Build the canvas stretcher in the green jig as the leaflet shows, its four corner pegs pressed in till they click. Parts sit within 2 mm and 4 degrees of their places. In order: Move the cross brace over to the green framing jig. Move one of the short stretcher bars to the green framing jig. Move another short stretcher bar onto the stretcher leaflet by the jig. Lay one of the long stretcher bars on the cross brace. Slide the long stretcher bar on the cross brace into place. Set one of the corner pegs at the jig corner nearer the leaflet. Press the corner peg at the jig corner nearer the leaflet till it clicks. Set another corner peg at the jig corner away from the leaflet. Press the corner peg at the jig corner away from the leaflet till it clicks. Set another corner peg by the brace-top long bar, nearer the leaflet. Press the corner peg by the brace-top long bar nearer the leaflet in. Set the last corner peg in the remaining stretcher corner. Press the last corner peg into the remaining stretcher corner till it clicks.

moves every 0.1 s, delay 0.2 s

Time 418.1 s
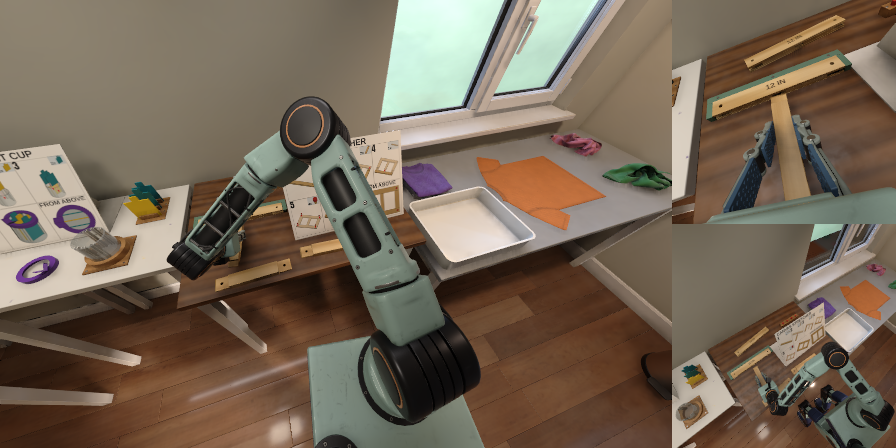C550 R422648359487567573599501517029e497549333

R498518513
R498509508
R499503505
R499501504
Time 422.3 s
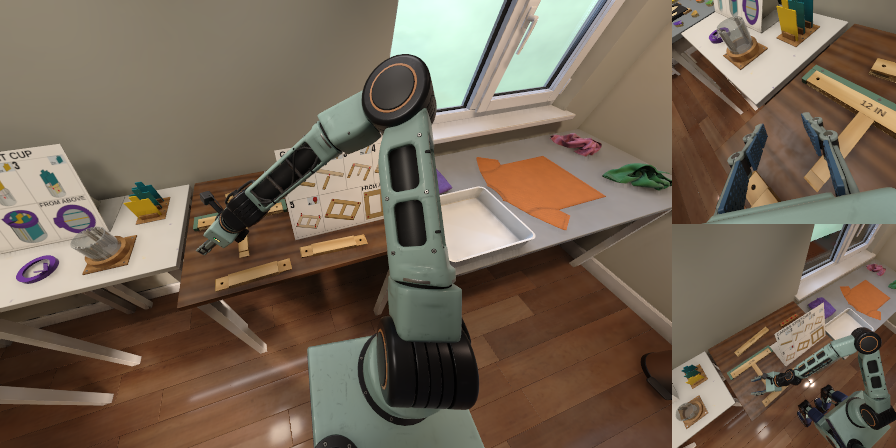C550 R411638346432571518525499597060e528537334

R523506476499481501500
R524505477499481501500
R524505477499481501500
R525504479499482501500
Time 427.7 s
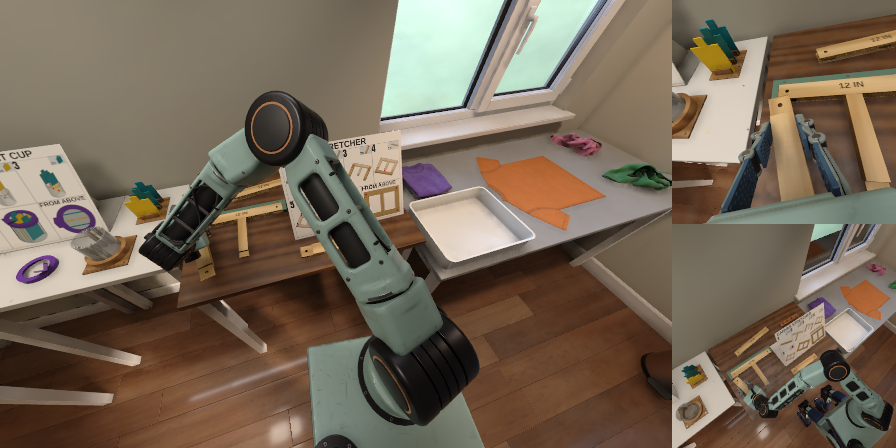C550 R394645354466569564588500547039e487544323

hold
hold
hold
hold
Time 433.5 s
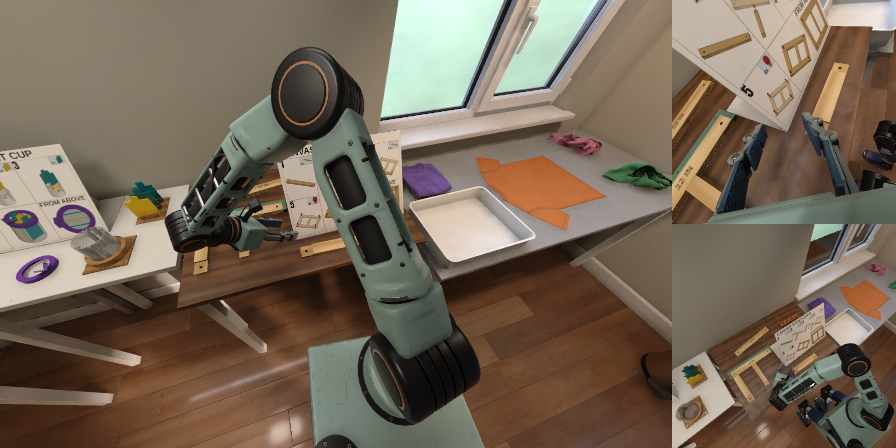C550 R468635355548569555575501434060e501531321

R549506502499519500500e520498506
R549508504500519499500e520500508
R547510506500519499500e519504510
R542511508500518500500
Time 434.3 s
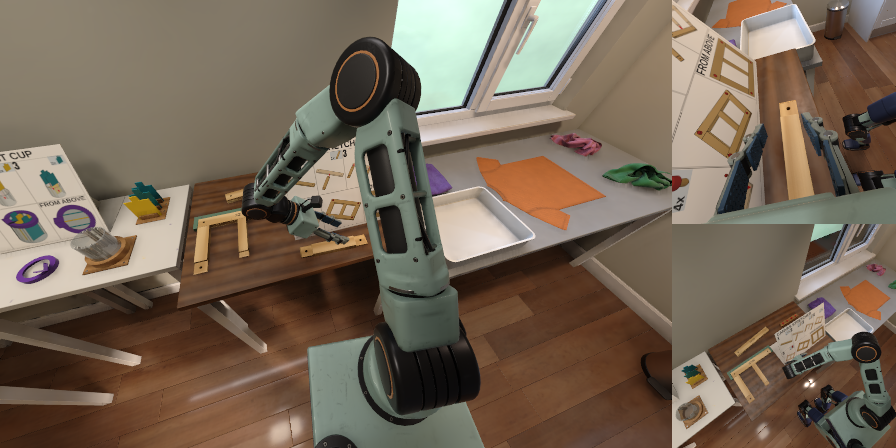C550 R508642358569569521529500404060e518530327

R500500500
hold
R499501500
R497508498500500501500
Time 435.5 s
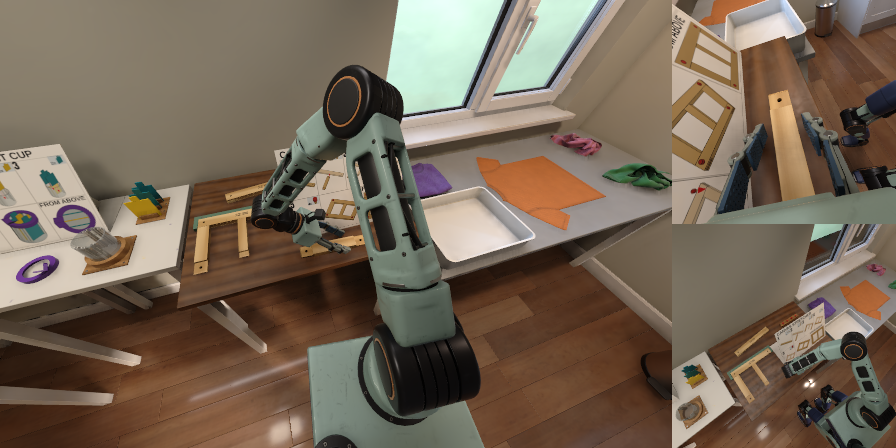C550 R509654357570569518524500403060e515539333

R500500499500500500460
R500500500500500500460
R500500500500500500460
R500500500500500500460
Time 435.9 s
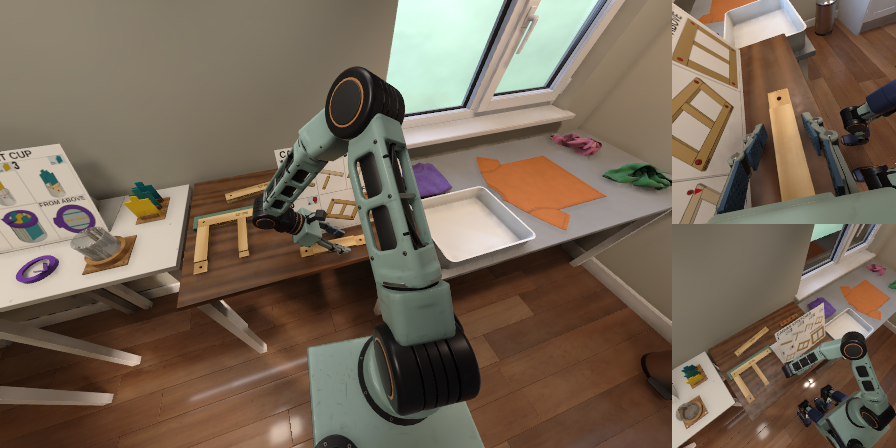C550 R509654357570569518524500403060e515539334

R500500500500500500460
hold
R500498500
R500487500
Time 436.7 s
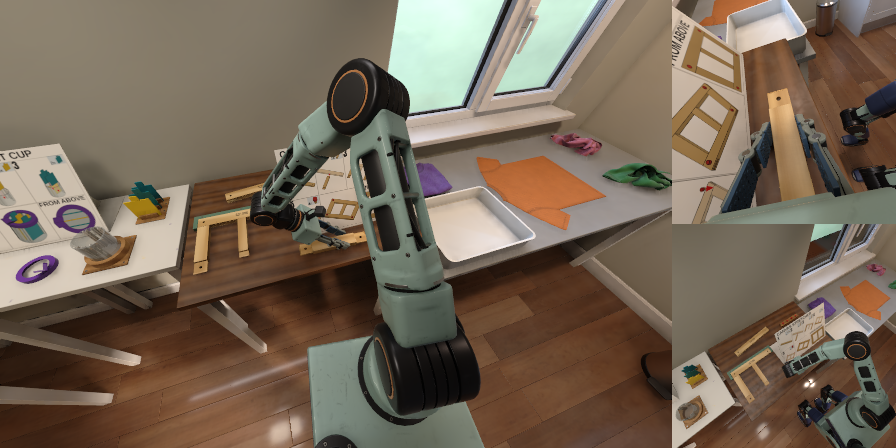C550 R508649357569570518525500403039e516535331

R468495483500483499500e483496492
R466496483500483500500e484497492
R466496483499483500500e483497491
R466496484499482500500e483498490
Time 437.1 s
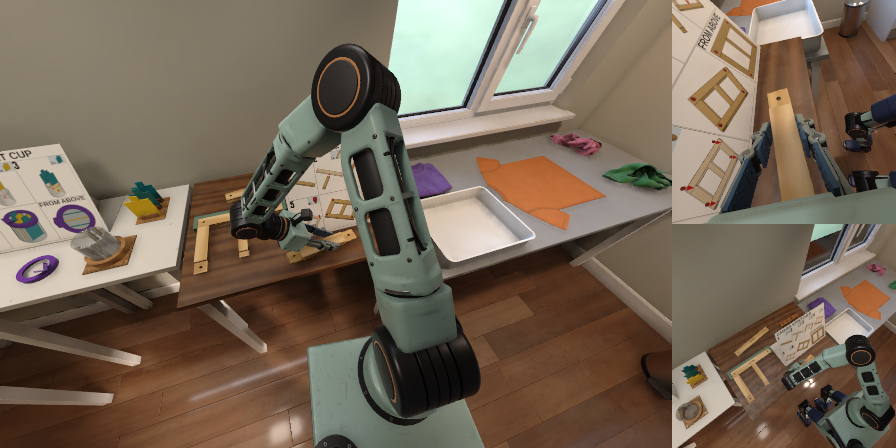C550 R497645351564569533545500411039e511531326

R465497485500482500500e483498491
R464498486500482501500e483500491
R463498487500483501500e484500492
R464498488499482500500e485501492
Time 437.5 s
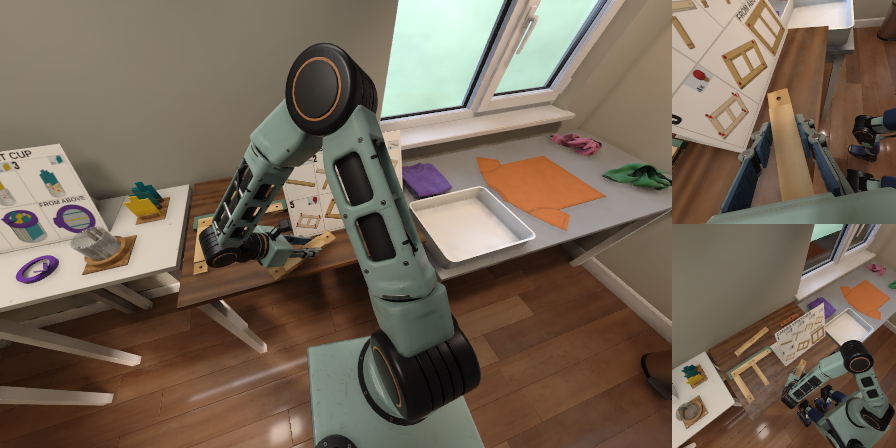C550 R482643344553569549568500426039e503531322

R463498490499482500500e486501493
R463499494500482500500e488502494
R463499499500482501500e490503495
R464500507500482501500e495502498
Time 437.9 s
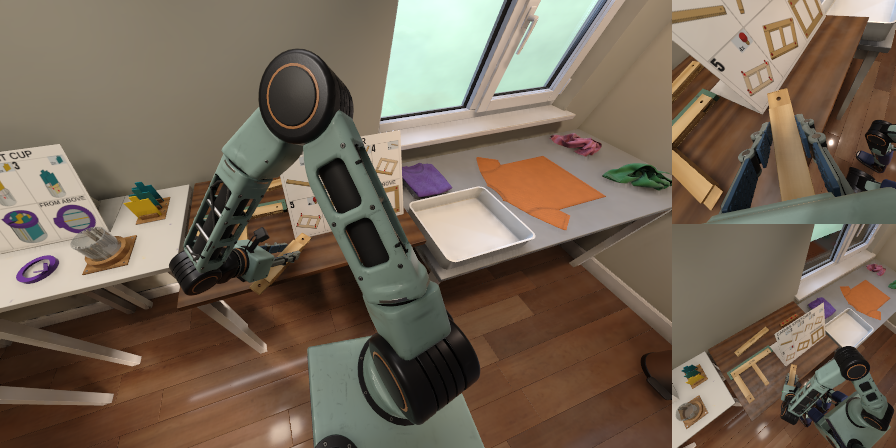C550 R466643339539569561585500447039e496531319

R469501515500482501500e501501502
R480504524500482500500
R491504532500482500500
R501505536499482501500
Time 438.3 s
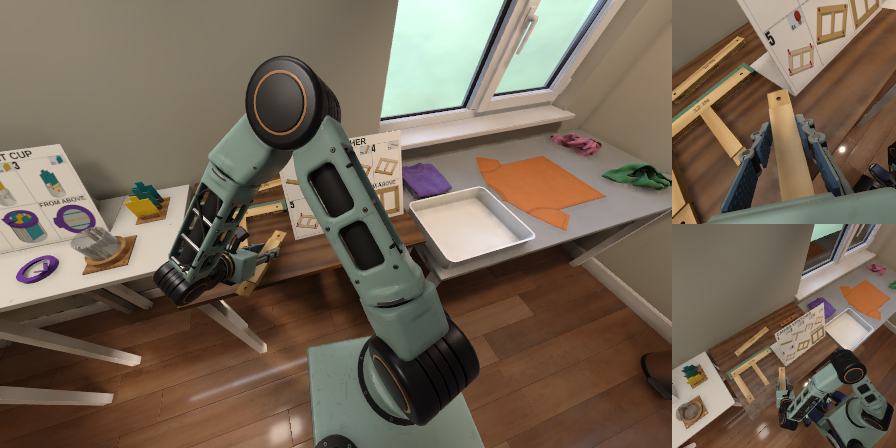C550 R451642341521569569596500471039e493532318

R507506535499482501500
R511506534500483501500
R513507530500484501500e533495509
R512507522499487500500e528498509
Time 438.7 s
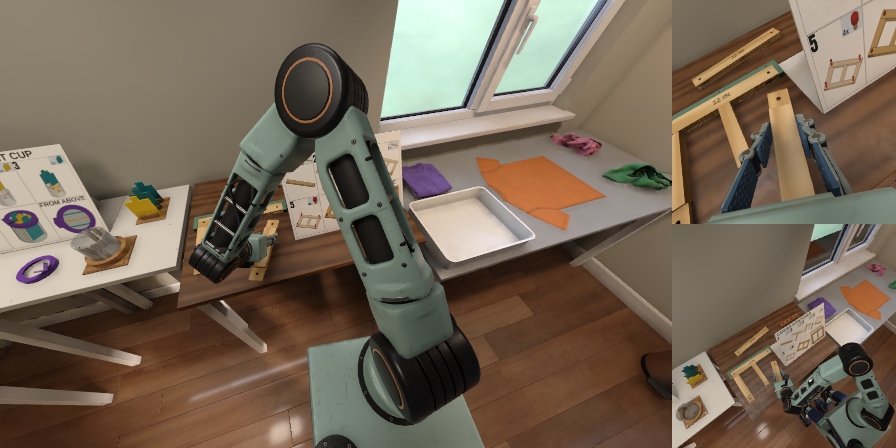C550 R449645356502569572600500498039e503530321

R510507514499490500500
R505504507500495500500
hold
R500500500
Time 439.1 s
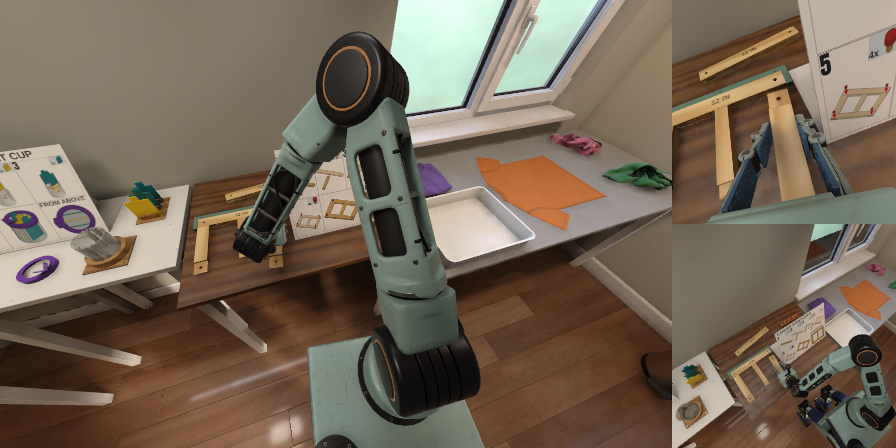C550 R454648366487570571598500518039e514529324

hold
R500501502
R500510509
R499518516501500501500
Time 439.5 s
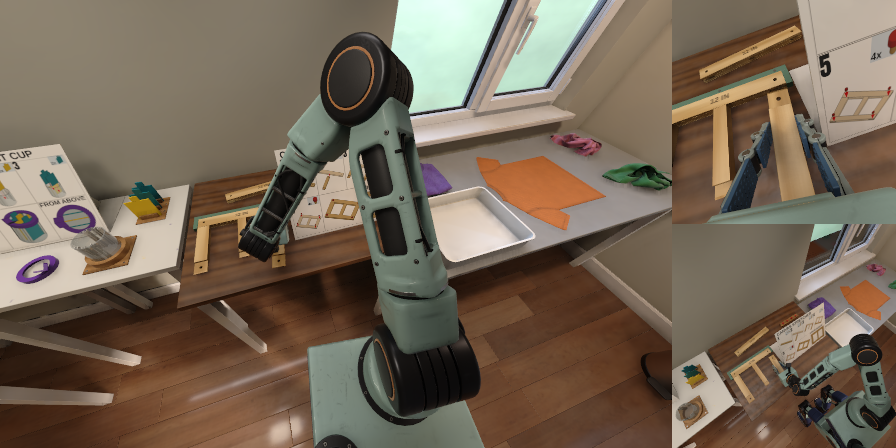C550 R454648367487569571598500519039e515529325

R499516514
R498509508
R499503505
R499501504
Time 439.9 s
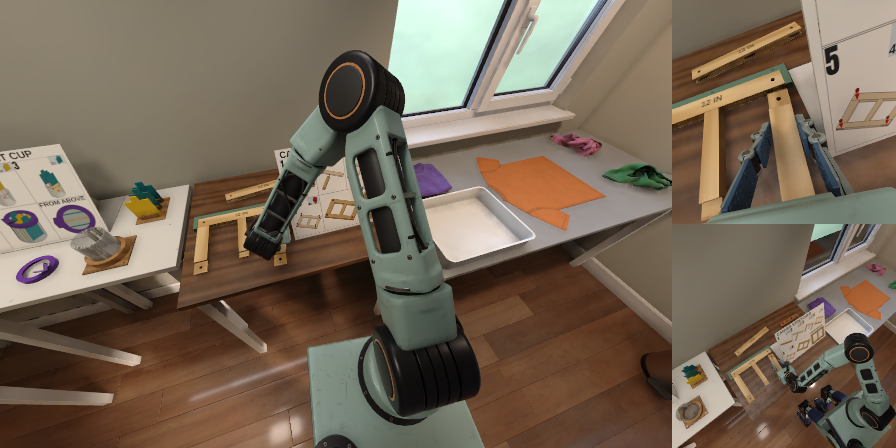C551 R454654372486569571598500519039e514534329

R498501503
R497501501
R499501503499497500500
R501501505499494500500
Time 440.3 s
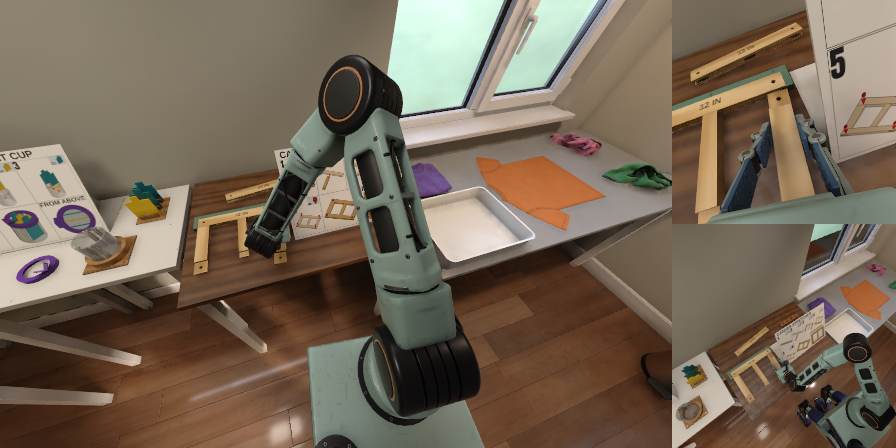C550 R453654374486568572598500519039e513535330

R502501509500492500500
R501501512500492500500
R499501518
R496501523502497500500
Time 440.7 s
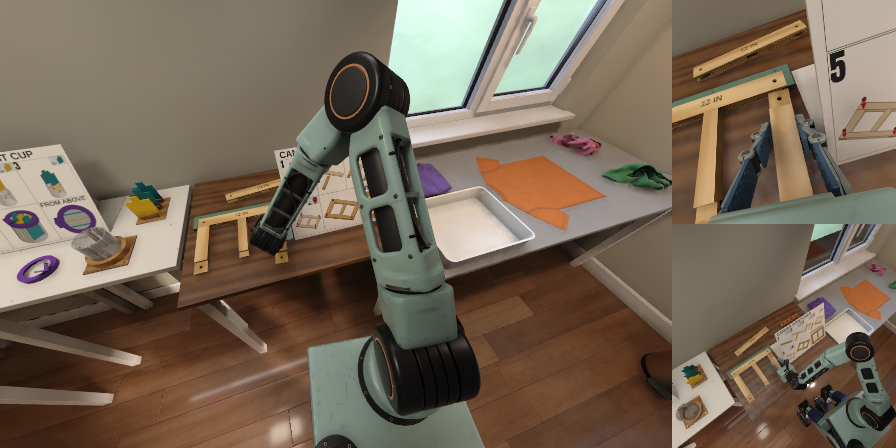C550 R454654375482569570597501524039e516534330

R493501526
R495501518
R496500513
R497500510
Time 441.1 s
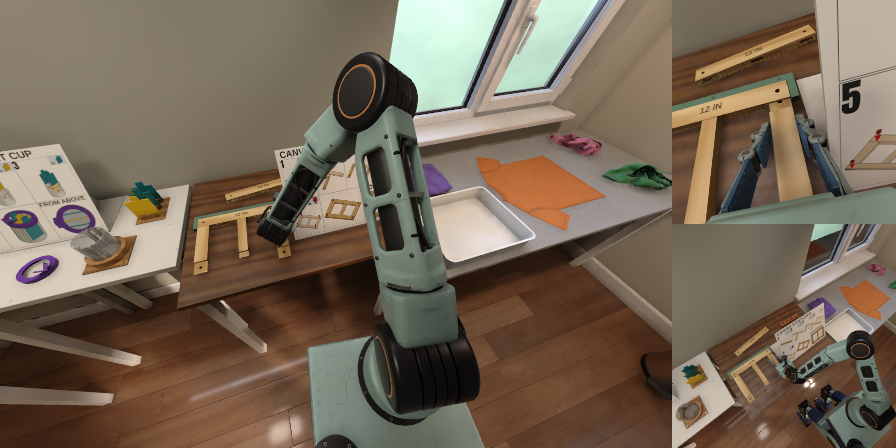C551 R453654381479569569596500529039e518535331

hold
R500500502
hold
hold
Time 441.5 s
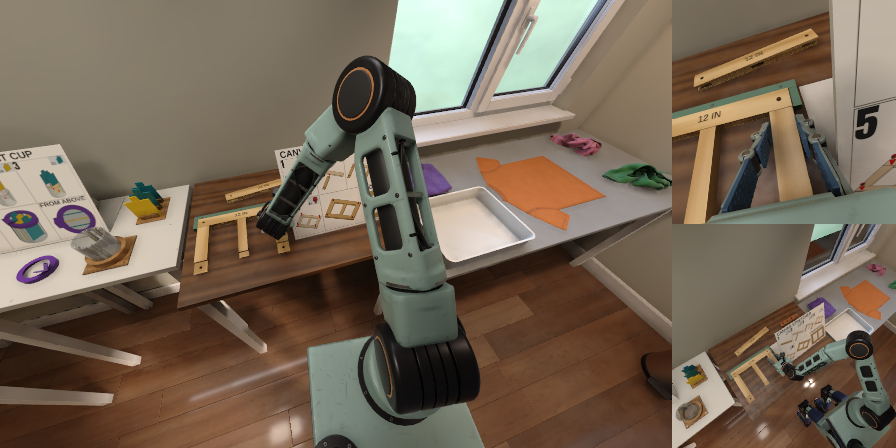C550 R451654385479569569596500529039e518536332

R499500505
R498500508
hold
hold
R497500507
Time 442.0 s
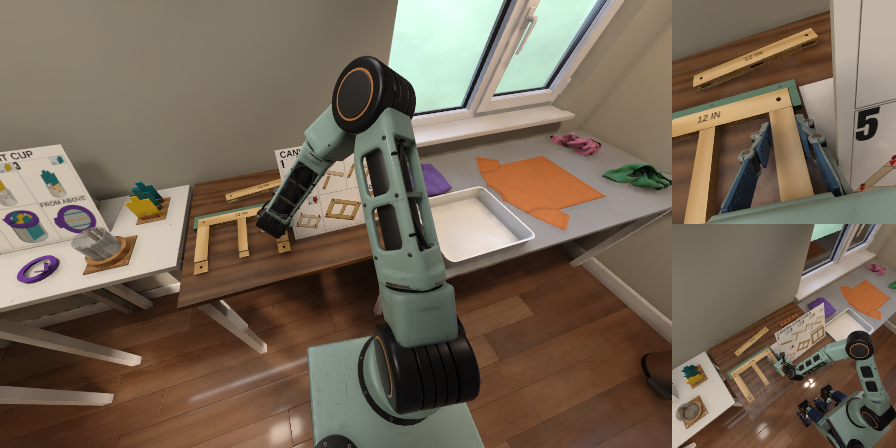C550 R451654386479570569596500529039e518536332

hold
R497500507501500500510
R497500507501500500508
hold
hold
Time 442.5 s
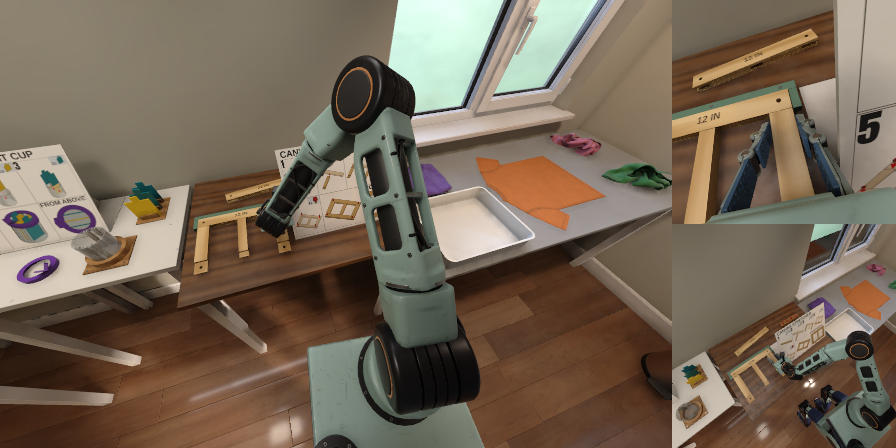C550 R451654387479569569596500529043e518535332

R500498500
R500490500
R500481500e506487490
R500481500500502500500
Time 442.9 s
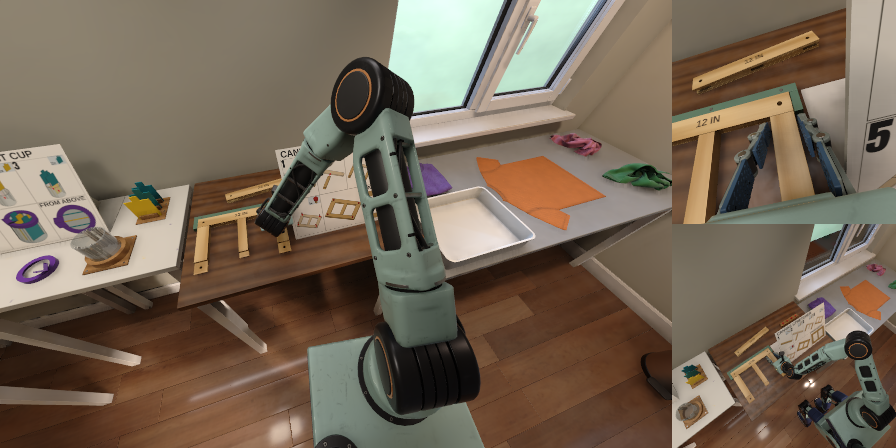C550 R451654387479569569596500529047e518536332

R501489501500505500500
R500495501
hold
hold
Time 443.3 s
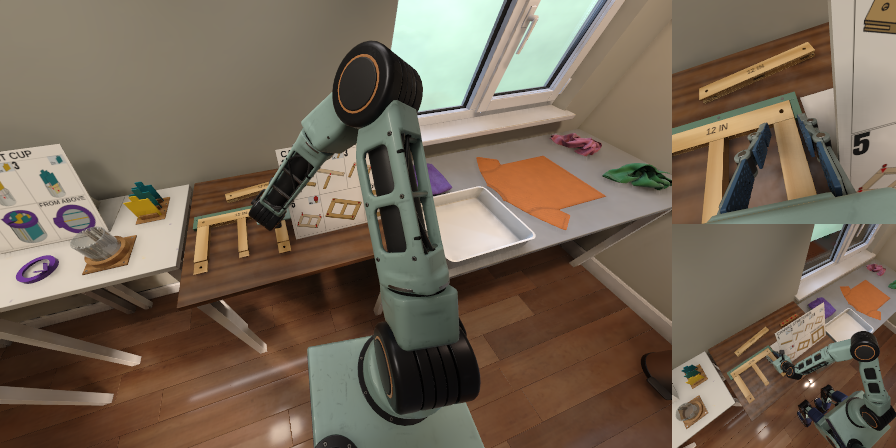C550 R451647387482569570597500525047e518531328

hold
B501500500
B502503500
B504508500
B506513500
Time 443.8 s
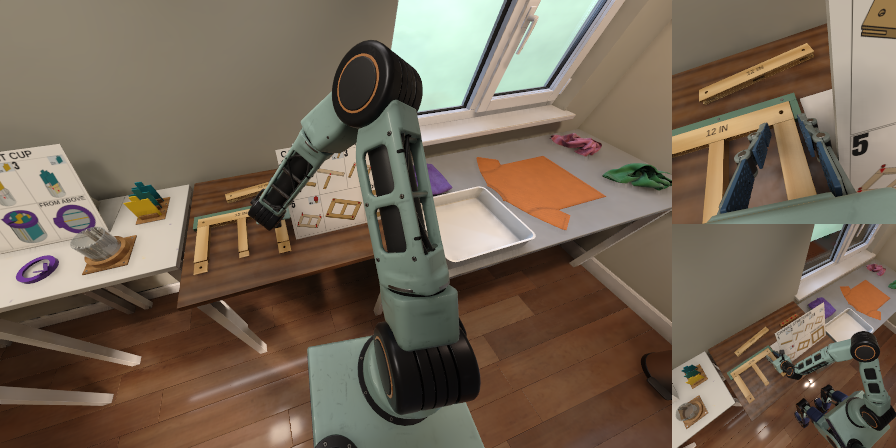C550 R451647388482569570597500525047e518531328

B509518500
B512523500
B513526500
B515530500
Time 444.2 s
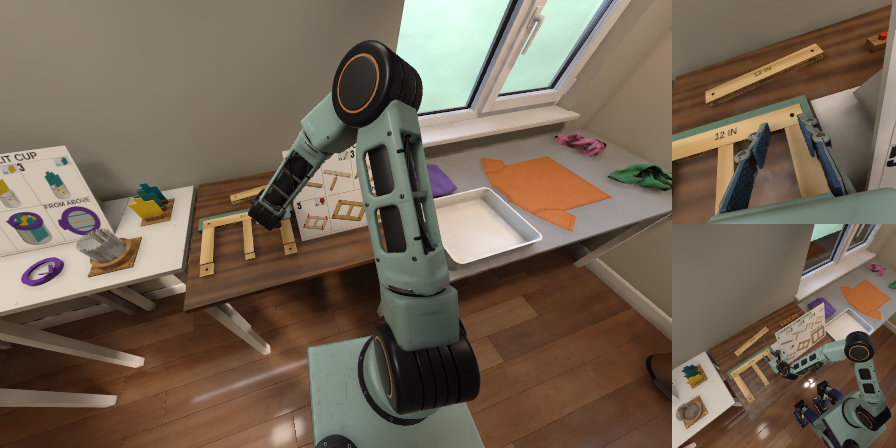C550 R451647388482569570597500525047e519531327

B516533500
B518535499
B518536499
B518537500
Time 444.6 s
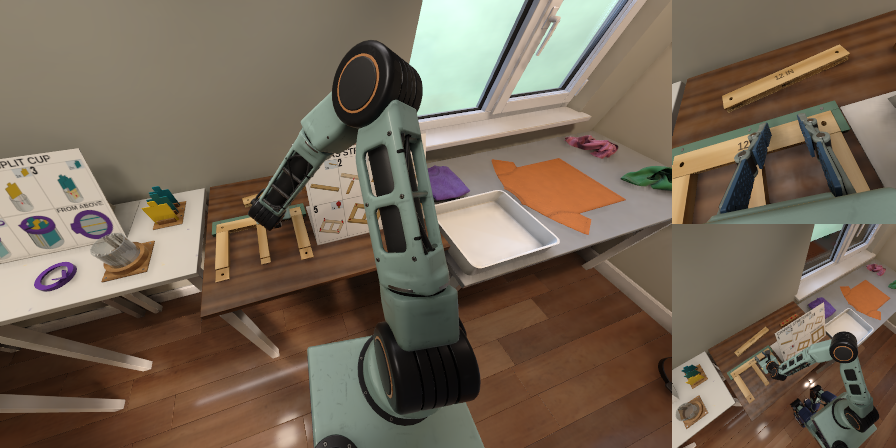C550 R451647387482569570597500525047e520531327

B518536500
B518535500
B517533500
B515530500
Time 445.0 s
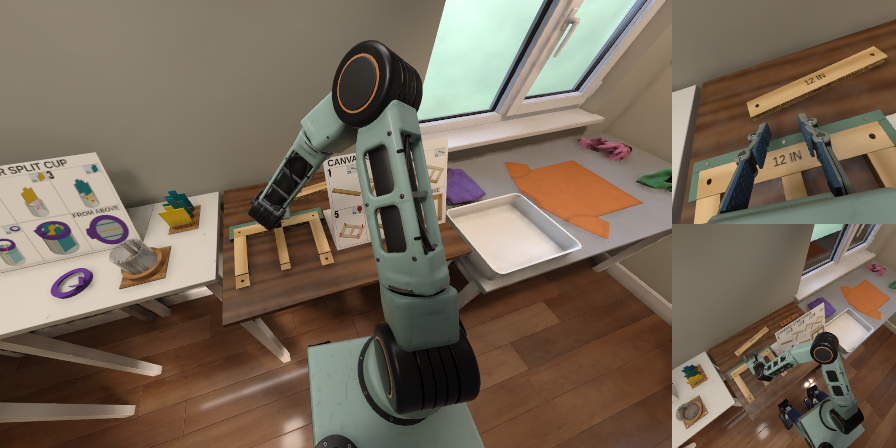C550 R451647388482569570597500525047e520531327

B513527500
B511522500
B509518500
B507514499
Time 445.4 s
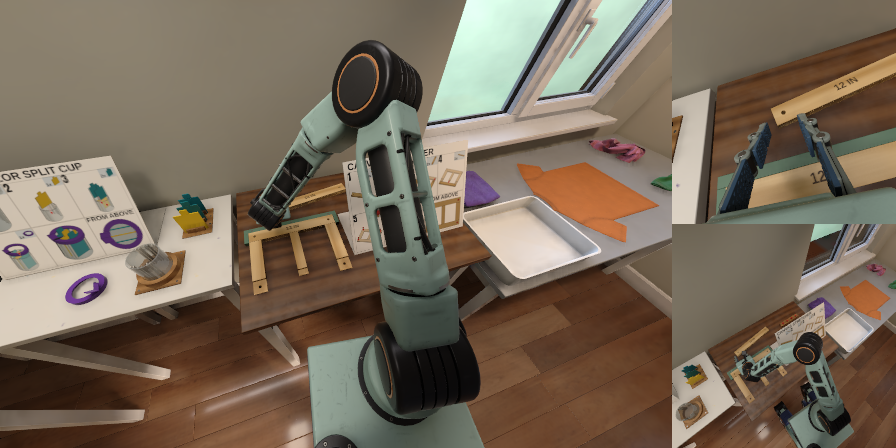C550 R451647388482569570597500525047e520531327

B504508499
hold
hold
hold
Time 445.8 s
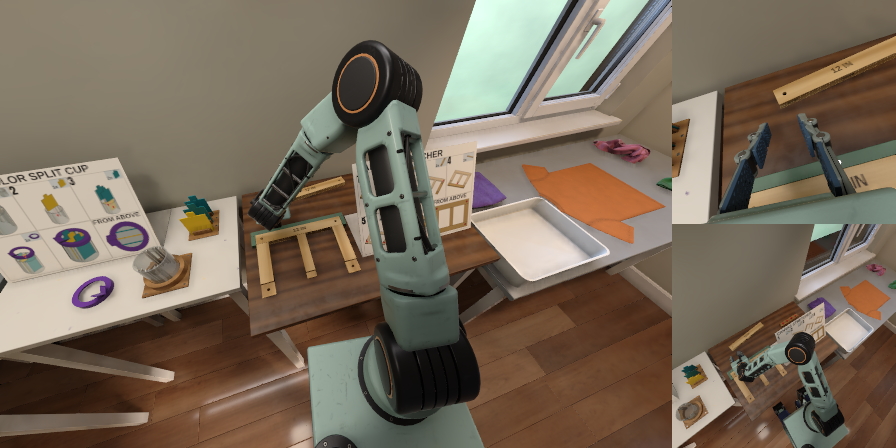C550 R451647387482569570597500525047e519531328

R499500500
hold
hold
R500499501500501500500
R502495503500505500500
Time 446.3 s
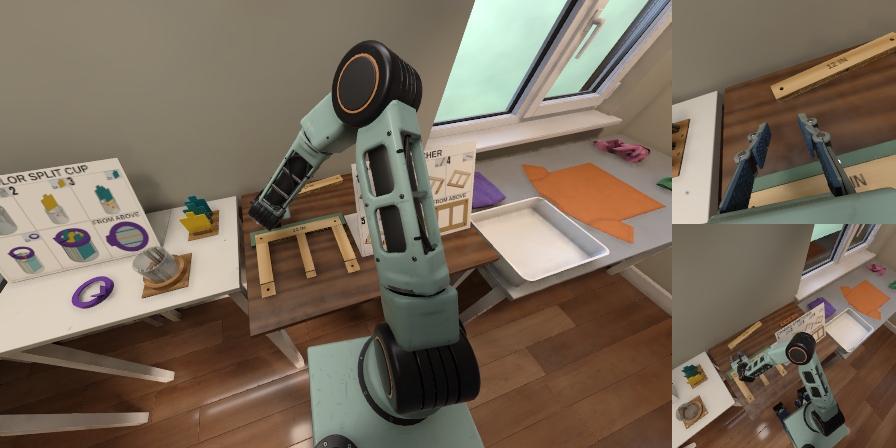C550 R451647388482569570597500525047e518531328

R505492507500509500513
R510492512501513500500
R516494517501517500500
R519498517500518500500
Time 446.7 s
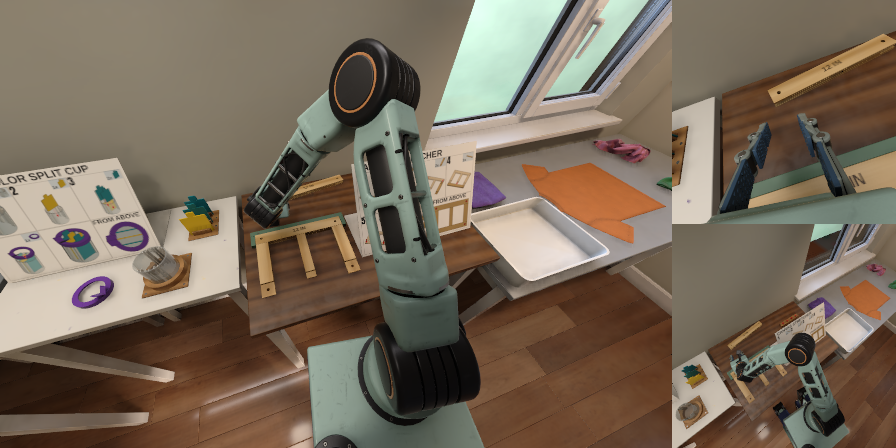C550 R452645389487569571598500518048e517530327

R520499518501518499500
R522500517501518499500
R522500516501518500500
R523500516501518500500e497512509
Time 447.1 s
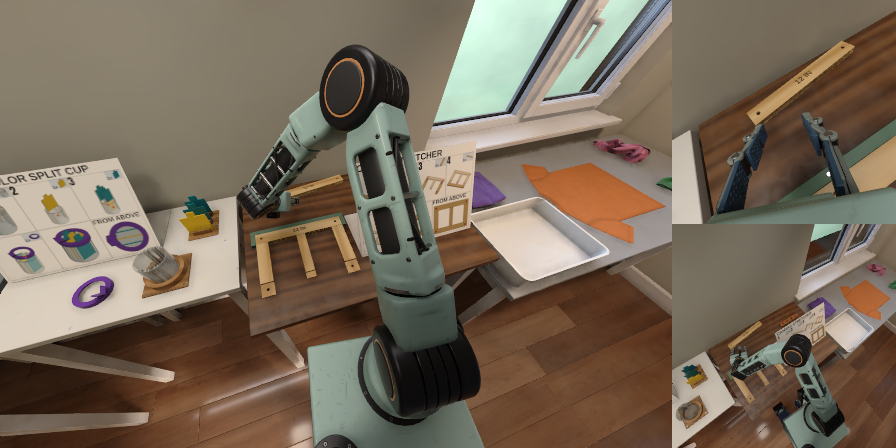C550 R460643396506568573600500492060e514532328

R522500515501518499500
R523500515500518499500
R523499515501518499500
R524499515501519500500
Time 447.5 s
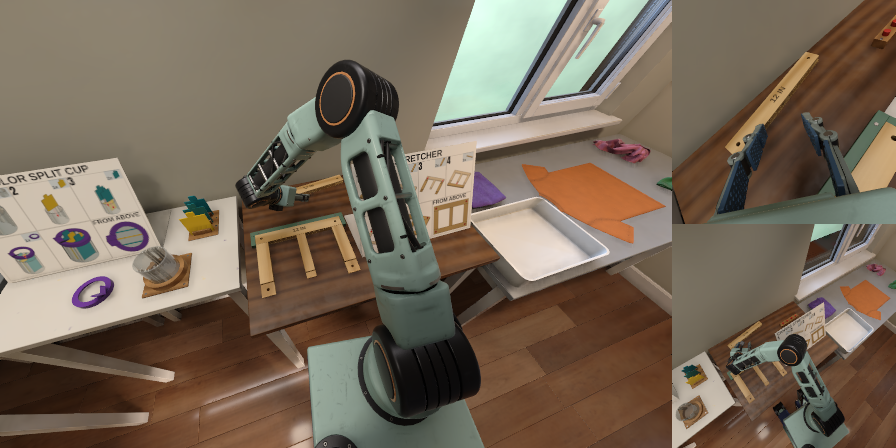C550 R470644403525568569594500465060e512537331

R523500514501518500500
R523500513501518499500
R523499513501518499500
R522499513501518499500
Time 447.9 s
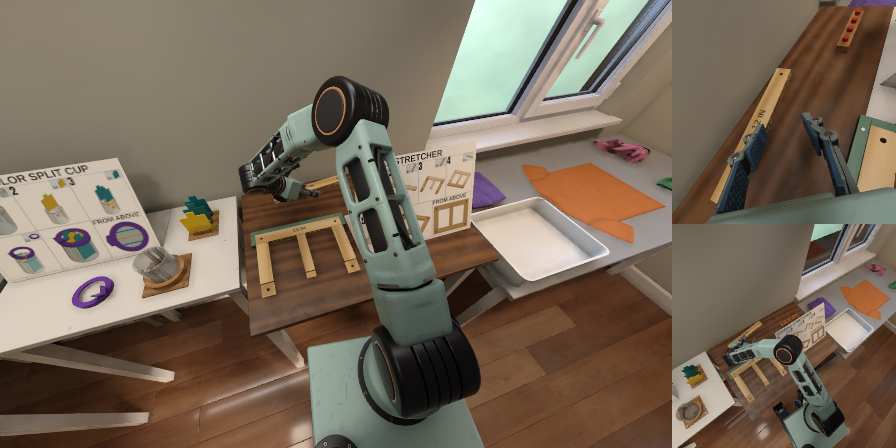C550 R480643409543568559581500441060e510542334

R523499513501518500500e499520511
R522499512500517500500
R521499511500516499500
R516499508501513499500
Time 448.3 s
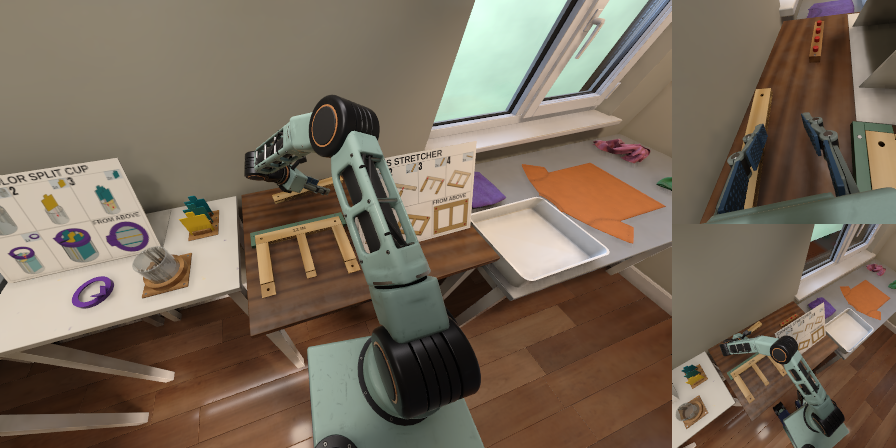C550 R490643414559567545561500421060e508550338

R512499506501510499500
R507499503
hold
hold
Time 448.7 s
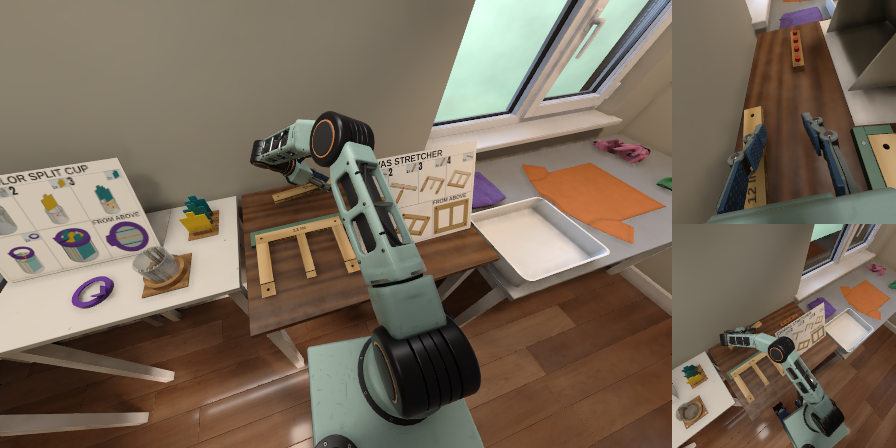C550 R497643418567567532543500410060e507557341

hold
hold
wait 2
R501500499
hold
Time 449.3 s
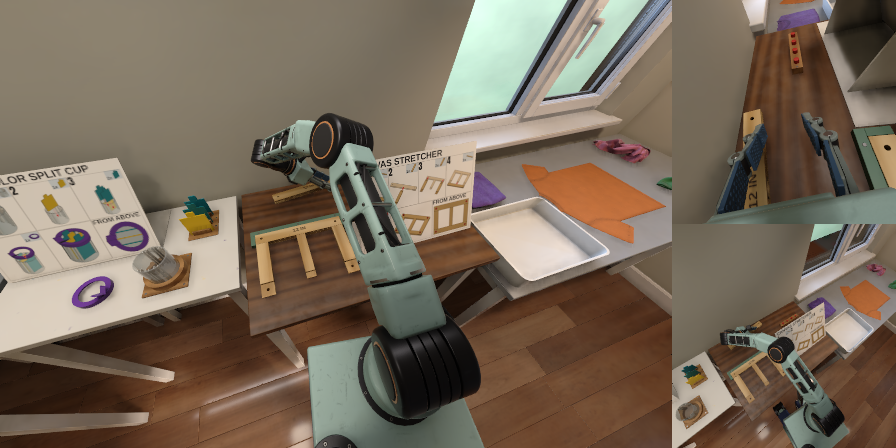C550 R498643418568566532543500410060e507557341

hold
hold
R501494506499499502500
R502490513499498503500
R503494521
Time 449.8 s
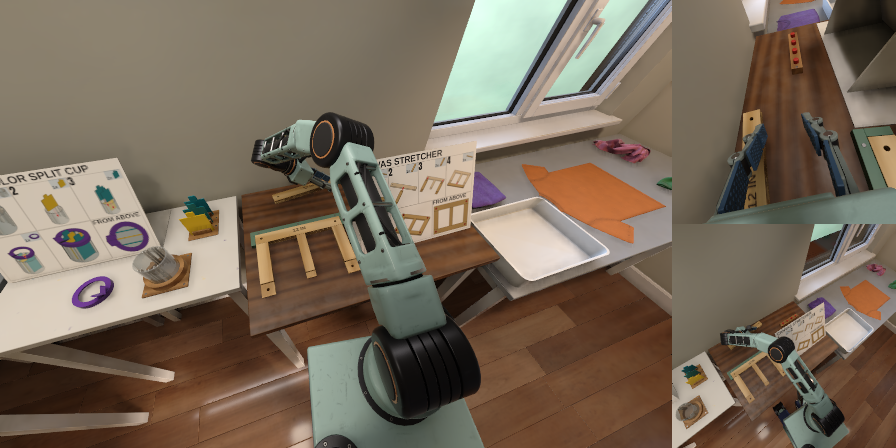C550 R498643418568566532543500410060e507557341

R503502526499500501500
R503508522500501500500
R503508515501502500500
R501505507
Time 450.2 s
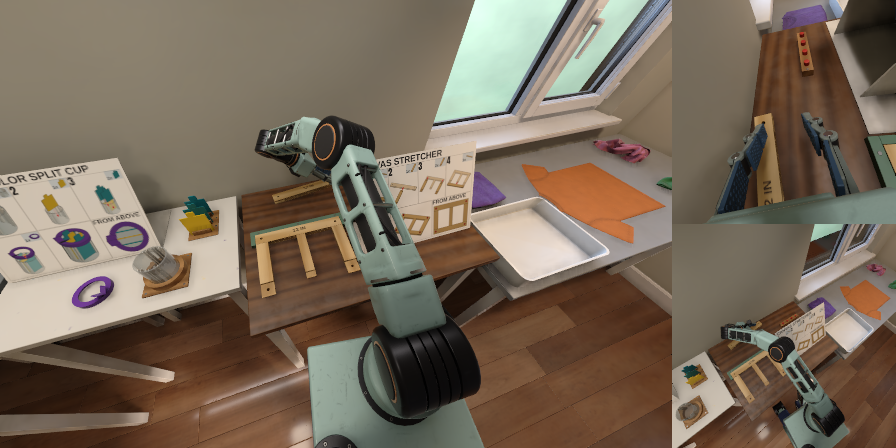C550 R499641426565569532544500410060e508561343

hold
hold
hold
hold
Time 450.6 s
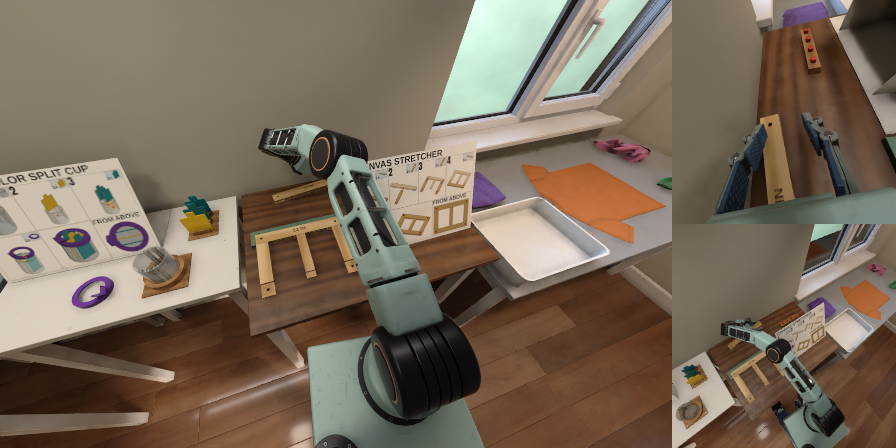C550 R500643430566569531542500409060e506566344

B502505500
B506513500
B510520500
B511522500
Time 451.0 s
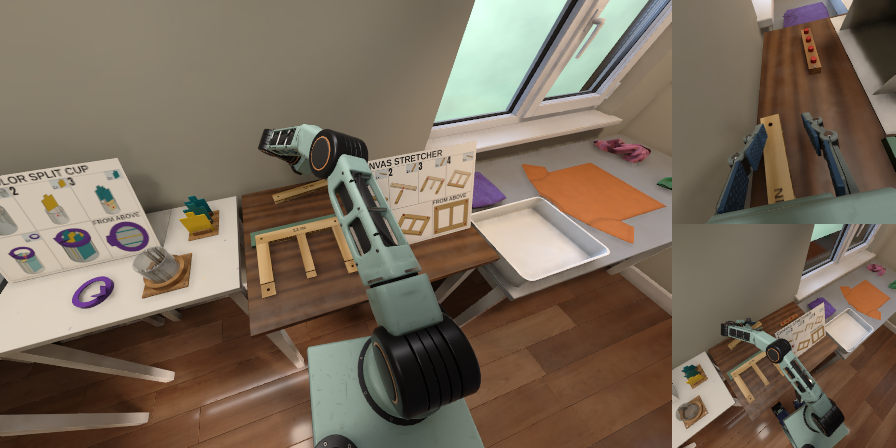C550 R500643430565569531542500409060e505566344

B510519500
B506512500
hold
hold
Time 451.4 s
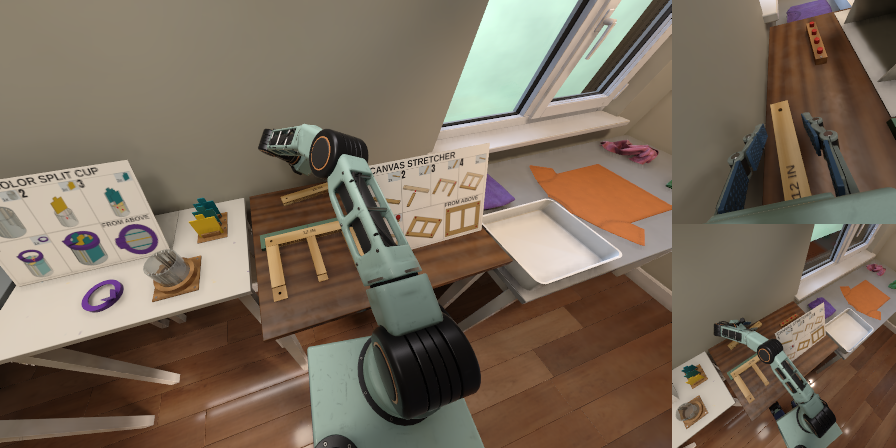C550 R500643430566569531542500409060e506566344

hold
hold
hold
R500512500
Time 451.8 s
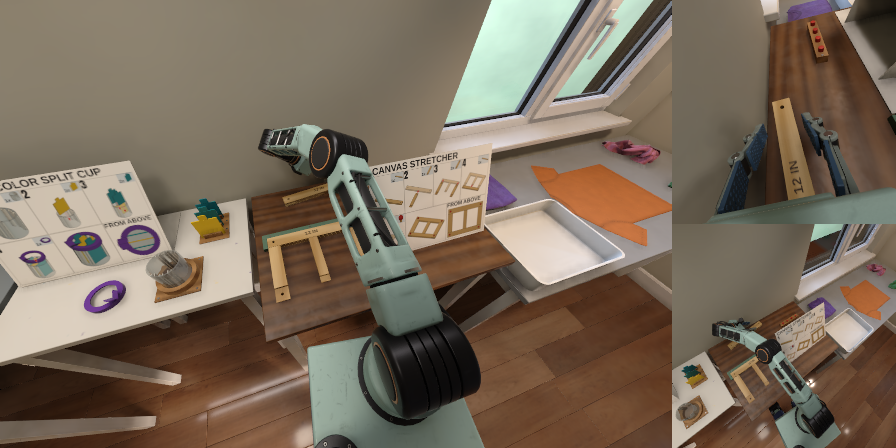C550 R500643430566569531542500409060e506566344

R500524500
R499527500
R499522500
R500513500
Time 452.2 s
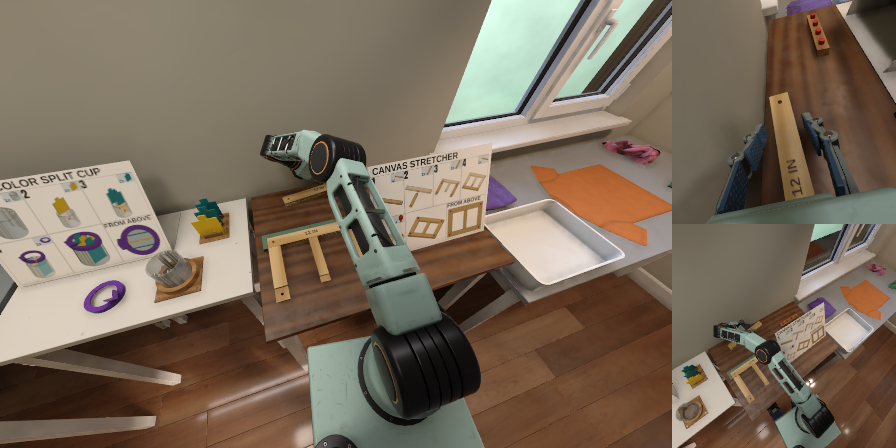C550 R500650430566569531542500409060e505569344

hold
hold
R500499500500499501460
R500500500500499500460
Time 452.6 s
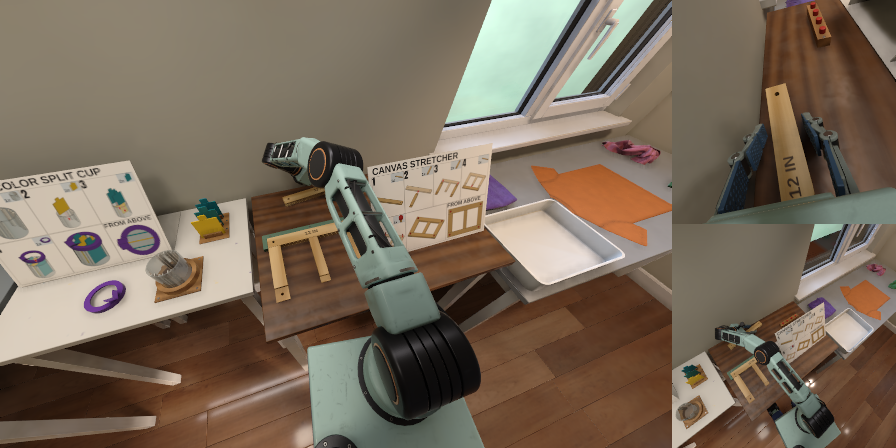C550 R500654430566569531542500409060e504573345

R500499500500500500460
hold
hold
hold
